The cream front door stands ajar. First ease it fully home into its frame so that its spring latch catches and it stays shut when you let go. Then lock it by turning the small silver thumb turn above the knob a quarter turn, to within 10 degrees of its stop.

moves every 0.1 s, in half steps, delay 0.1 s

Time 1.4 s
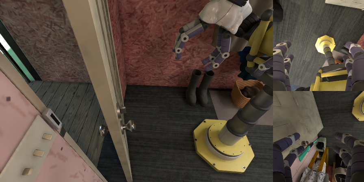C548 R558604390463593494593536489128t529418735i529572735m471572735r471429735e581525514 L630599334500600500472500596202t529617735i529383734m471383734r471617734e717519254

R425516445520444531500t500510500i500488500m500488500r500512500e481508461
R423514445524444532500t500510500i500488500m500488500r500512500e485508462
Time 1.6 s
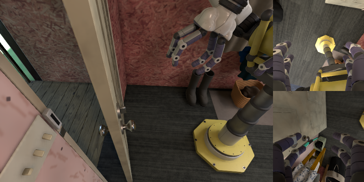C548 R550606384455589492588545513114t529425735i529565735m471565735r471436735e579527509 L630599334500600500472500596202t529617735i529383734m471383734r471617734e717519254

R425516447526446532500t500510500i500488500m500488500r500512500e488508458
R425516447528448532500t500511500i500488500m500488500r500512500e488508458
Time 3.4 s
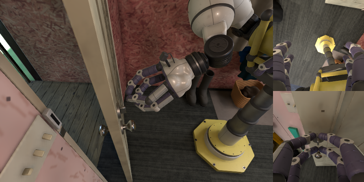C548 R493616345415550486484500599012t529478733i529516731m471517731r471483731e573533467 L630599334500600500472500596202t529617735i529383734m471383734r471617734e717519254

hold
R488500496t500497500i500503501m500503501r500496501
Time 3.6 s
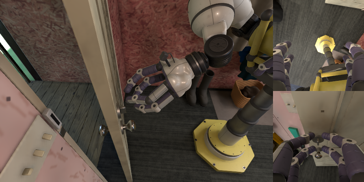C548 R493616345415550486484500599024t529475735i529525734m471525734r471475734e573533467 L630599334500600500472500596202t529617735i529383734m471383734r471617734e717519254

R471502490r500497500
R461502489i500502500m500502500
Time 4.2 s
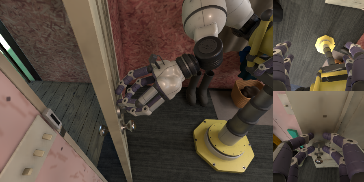C548 R484616342415551486484500599029t529473734i529528734m471528734r471472734e571536465 L631599334500600500472500596202t529617735i529383734m471383734r471617734e717519254

R470500496500502502500e478530497
R462502495500504502500
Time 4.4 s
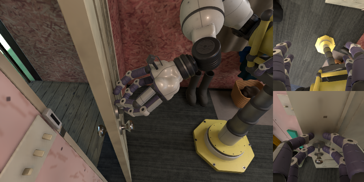C548 R481616342415550487485500599029t529473734i529527734m471528734r471472734e569539465 L631599334500600500472500596202t529617735i529383734m471383734r471617734e717519254

R459502492500506502500
R453502491499508504500
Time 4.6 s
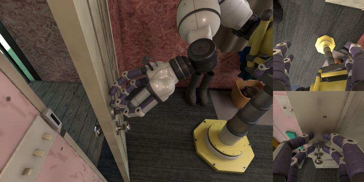C548 R477616341414550489487499599029t529472735i529527734m471528734r471472734e567541464 L630599334500600500472500596202t529617735i529383734m471383734r471617734e717519254

R449500491497508504500
R445500492497506504500
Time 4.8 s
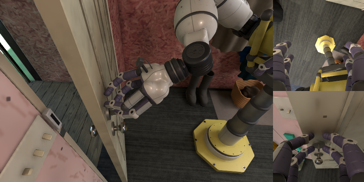C548 R472616340413549492490499599029t529472734i529527734m471528734r471472734e567544460 L631599334500600500472500596202t529617735i529383734m471383734r471617734e717519254

R447500493500506502500
R448500493500506502500
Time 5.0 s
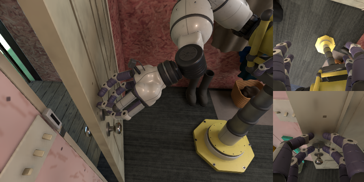C548 R465616340413549494493500600029t529472735i529527734m471528734r471472734e566546457 L630599334500600500472500596202t529617735i529383734m471383734r471617734e717519254

R448500493499506504500
R448500495499508506500
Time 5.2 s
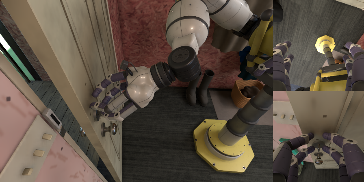C548 R459616339413549496496500600029t529472735i529528734m471528734r471472734e565549454 L630599334500600500472500596202t529617735i529383734m471383734r471617734e717519254

R446502495499508504500
R444500494499506504500
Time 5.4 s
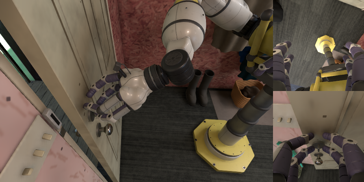C548 R453616338412548499499499600029t529472734i529528734m471528734r471472734e565552450 L630599334500600500472500596202t529617735i529383734m471383734r471617734e717519254

R446500497499506504500
R448500499499506506500
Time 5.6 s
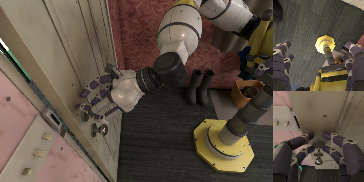C548 R447616338412548502502499600029t529472735i529528734m471528734r471472734e564556446 L630599334500600500472500596202t529617735i529383734m471383734r471617734e717519254

R452500497499506506500
R456500498499504504500e491538477
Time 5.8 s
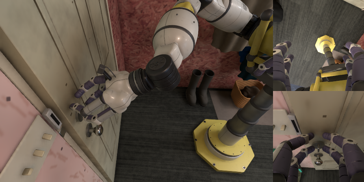C548 R441616338412547505505499600029t529472735i529528734m471528734r471472734e564559442 L630599334500600500472500596202t529617735i529383734m471383734r471617734e717519254

R460500498499504504500e491540479
R462500501499504504500e497532477
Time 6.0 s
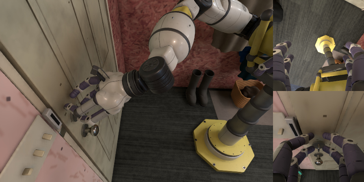C548 R437616338412547506507499600029t529472735i529528734m471528734r471472734e563564438 L630599334500600500472500596202t529617735i529383734m471383734r471617734e717519254

R466500497499504504500
R472500498499502504500
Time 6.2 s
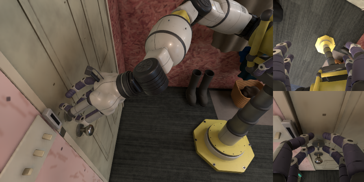C548 R432616339412547508509499600029t529472735i529528734m471528734r471472734e563568435 L630599334500600500472500596202t529617735i529383734m471383734r471617734e717519254

R478498499
R475498505
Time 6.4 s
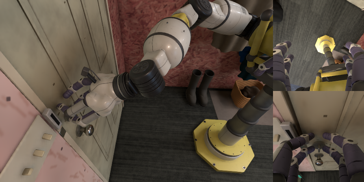C548 R431616338412547509510499600028t529474734i529528734m471528734r471472734e564570432 L631599334500600500472500596202t529617735i529383734m471383734r471617734e717519254

R473498506
R471498506t501497501i500499501
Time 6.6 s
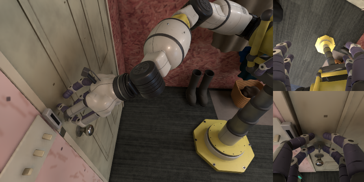C548 R430616338412546509510500599028t529475733i529529734m471528734r471472734e564571432 L631599334500600500472500596202t529617735i529383734m471383734r471617734e717519254

R469496506t501496502
R469496508i500498502
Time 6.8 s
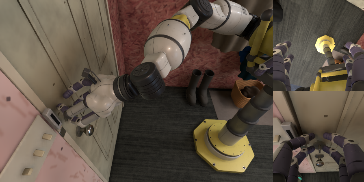C548 R430617337411545509510500599028t529475733i529530733m471528734r471472734e564571431 L631599334500600500472500596202t529617735i529383734m471383734r471617734e717519254

Rt501496502i500500501m500499500r500501500
Rt501500500i500496499m500494498r500505498
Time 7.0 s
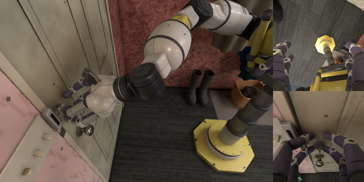C548 R430617337411545509511500599028t528475733i529530734m471528734r471472734e564571431 L631599334500600500472500596202t529617735i529383734m471383734r471617734e717519254

Rt501502499i500493498m500491497r500508497
R470496510t501502500i500493499m500493498r500507498
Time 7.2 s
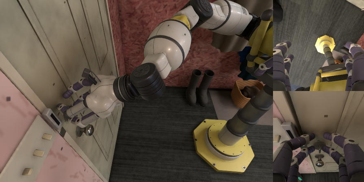C548 R430616337411545509510500599028t528476733i529530733m471525734r471475733e564571431 L631599334500600500472500596202t529617735i529383734m471383734r471617734e717519254

R483498510500498498500i500493500m500495499r500505499
R499502510498500500500t502502500i500494500m500496499r500504499
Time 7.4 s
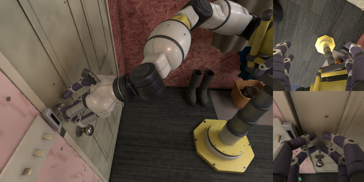C548 R430616337411544509510500600022t528478732i529526732m471520732r471479732e564571431 L631599334500600500472500596202t529617735i529383734m471383734r471617734e717519254

R517514506497502504500t501501500m500499500r500502500
R536528501497502506500t501499501i500500501m500502501r500499501
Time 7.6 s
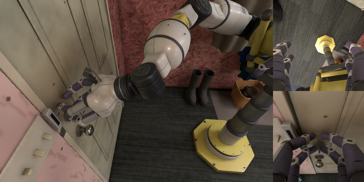C548 R430617338410543509510501599018t529478732i529522732m471518732r471481732e563570433 L630599334500600500472500596202t529617735i529383734m471383734r471617734e717519254

R543540494497500506500t500494502i500506503m500510503r500491503
R533546494497502506500t500494502 L500500500
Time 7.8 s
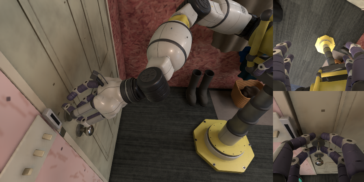C548 R435620338409540508510502599019t529478733i529522732m471519732r471481732e563569435 L630599334500600500472500596202t529617735i529383734m471383734r471617734e717519254

R519554496497502506500r500493502
R506538497e492520497 L498500500
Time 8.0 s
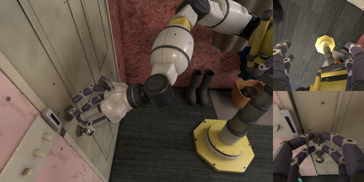C548 R438625337408538508510504599028t529473734i529527734m471526734r471474734e562569436 L630599334500600500472500596202t529617735i529383734m471383734r471617734e717519254

Re494514499
hold
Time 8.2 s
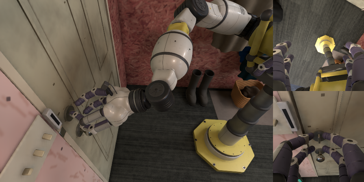C548 R438629337407537508511504599029t529473734i529527735m471527735r471473735e561571436 L630599334500600500472500596202t529617735i529383734m471383734r471617734e717519254

R502498500500500500500
hold
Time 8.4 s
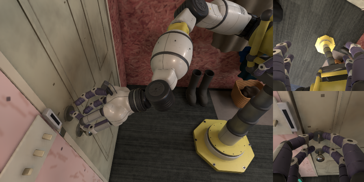C548 R438628337408537508511504599029t529473734i529527735m471527735r471473735e561572436 L630599334500600500472500596202t529617735i529383734m471383734r471617734e717519254

hold
hold
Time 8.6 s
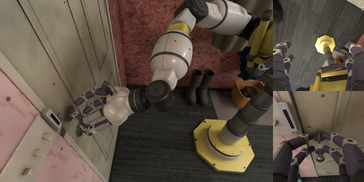C548 R438628337407537509511504599029t529473734i529527735m471527735r471473735e561572436 L630599334500600500472500596202t529617735i529383734m471383734r471617734e717519254

R496508499500500502500
R492518499499500504500
R488528500497502506500
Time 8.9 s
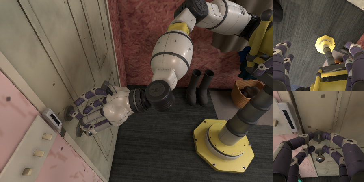C548 R438628337407536508511504599029t529473734i529527735m471527735r471473735e561572436 L630599334500600500472500596202t529617735i529383734m471383734r471617734e717519254

R486530500497502508500
R486534500497500508500
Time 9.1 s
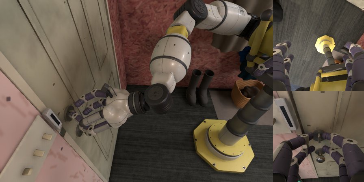C548 R436631337407535509511505599029t529473734i529527735m471527735r471473735e561574435 L630599334500600500472500596202t529617735i529383734m471383734r471617734e717519254

R486534500497500508500
R490524501
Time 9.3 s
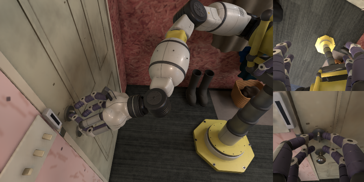C548 R435635337406532509512507599029t529473734i529527735m471527735r471473735e560577434 L630599334500600500472500596202t529617735i529383734m471383734r471617734e717519254

R494518499499500504500
R496508499
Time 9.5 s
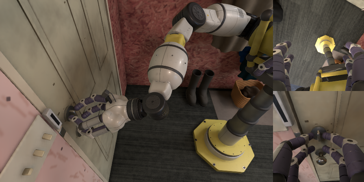C548 R433638337405531509512508599029t529473734i529527735m471527735r471473735e560580433 L630599334500600500472500596202t529617735i529383734m471383734r471617734e717519254

R498504500
hold
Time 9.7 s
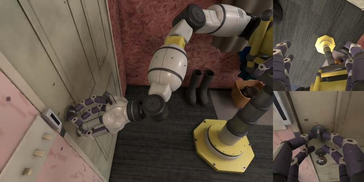C548 R433639337405529509512508599029t529473734i529527735m471527735r471473735e560581433 L630599334500600500472500596202t529617735i529383734m471383734r471617734e717519254

hold
R502498502502500500500t500505500i500495500m500495500r500505500
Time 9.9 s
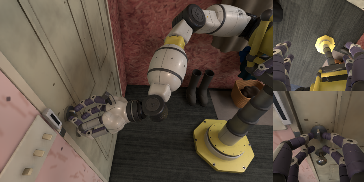C548 R433639337405529509512508599029t529473734i529527735m471527735r471473735e560581433 L630599334500600500472500596202t529617735i529383734m471383734r471617734e717519254

R502500502506500501500
R500500502506498501500i500495500m500495500r500505500
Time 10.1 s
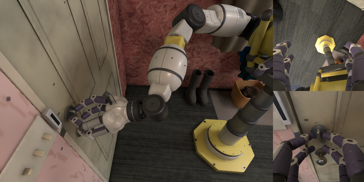C548 R433639337405529509512508599028t529473734i529527735m471527735r471473735e560581433 L630599334500600500472500596202t529617735i529383734m471383734r471617734e717519254

R500500502506498499500t500505500i500495500m500495500r500505500
R499500504506498499500i500495500m500495500r500505500
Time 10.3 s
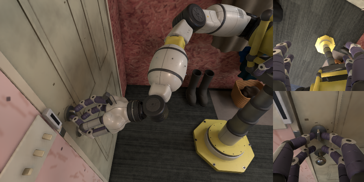C548 R433639338405529509511505599020t529477734i529523735m471523735r471477735e560581433 L630599334500600500472500596202t529617735i529383734m471383734r471617734e717519254

R500500502506498499500t500504500i500495500m500495500r500505500
R500500500508498499500t500504500i500495500m500495500r500505500
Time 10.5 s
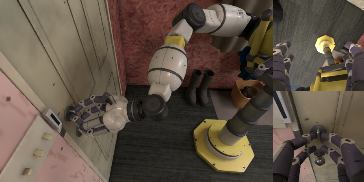C548 R433639338405529509510503599014t529480734i529520735m471520735r471480735e560580433 L630599334500600500472500596202t529617735i529383734m471383734r471617734e717519254

R500500502508498499500t500504500i500495500m500495500r500505500e495506503
R501500504512498500500t500504500i500499500m500495500r500505500e493512509
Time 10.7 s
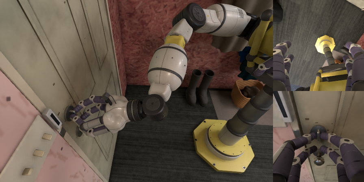C548 R433639338405529509509499600010t529482734i529518735m471518735r471483735e560580433 L630599334500600500472500596202t529617735i529383734m471383734r471617734e717519254

R499500504516496498500t500499500m500495500r500505500
R499500506525492497500m500495500r500505500
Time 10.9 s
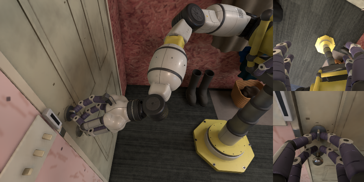C548 R433639339405529510508495600008t529484735i529517735m471515735r471486735e559581434 L630599334500600500472500596202t529617735i529383734m471383734r471617734e717519254

R501498508533490496500t500506498i500490496m500493497r500507497
R501498510535488497500t500517493i500474489m500479489r500521489
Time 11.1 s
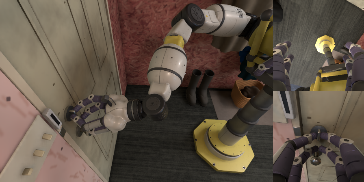C548 R433639339405529510506486599009t529483735i529518735m471512735r471488735e559580434 L630599334500600500472500596202t529617735i529383734m471383734r471617734e717519254

R501498508535490497500t500527487i500461480m500466480r500534480e494502513
R499496508535490497500t500528485i500458477m500463478r500537478e490510517
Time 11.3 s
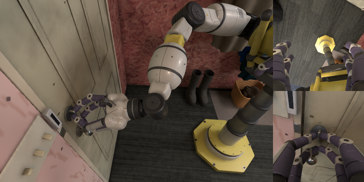C548 R433639340405529509501472596006t530485734i529516735m471510734r471490734e559579435 L630599334500600500472500596202t529617735i529383734m471383734r471617734e717519254

R499496508535490497500t500528486i500459478m500464479e497498510
R499494508535490497500e501490504
